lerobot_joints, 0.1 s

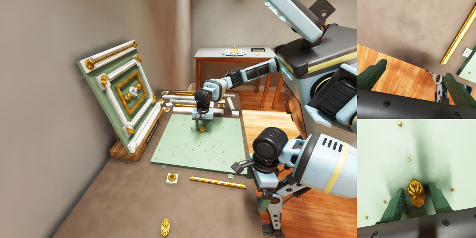R joints 93 0 -77 68 64 -93 -28, 524 45 29, 0 0 -100, 100 5 0, 46. L joints 135 103 -117 132 -98 87 -138, 299 451 97, 0 0 -100, 19 -98 0, 110. Torso joints 421. Base. Camera 441 850 623, 22 -81 -54, -97 -24 -5
{"right_j1.pos": 92.8, "right_j2.pos": -0.1, "right_j3.pos": -76.9, "right_j4.pos": 68.2, "right_j5.pos": 64.5, "right_j6.pos": -93.1, "right_j7.pos": -27.6, "right_grip.pos": 42, "left_j1.pos": 134.8, "left_j2.pos": 102.5, "left_j3.pos": -117.1, "left_j4.pos": 132.1, "left_j5.pos": -98.3, "left_j6.pos": 87.2, "left_j7.pos": -138.0, "left_grip.pos": 100, "t1.pos": 420.7, "forward.pos": 0.0, "left.pos": 0.0, "turn_left.pos": 0.0}

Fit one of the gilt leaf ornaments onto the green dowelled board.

{"right_j1.pos": 94.6, "right_j2.pos": 0.3, "right_j3.pos": -77.3, "right_j4.pos": 69.2, "right_j5.pos": 66.4, "right_j6.pos": -93.8, "right_j7.pos": -26.8, "right_grip.pos": 42, "left_j1.pos": 134.7, "left_j2.pos": 102.5, "left_j3.pos": -117.2, "left_j4.pos": 132.0, "left_j5.pos": -98.4, "left_j6.pos": 87.0, "left_j7.pos": -138.0, "left_grip.pos": 100, "t1.pos": 421.4, "forward.pos": 0.0, "left.pos": 0.0, "turn_left.pos": 0.0}
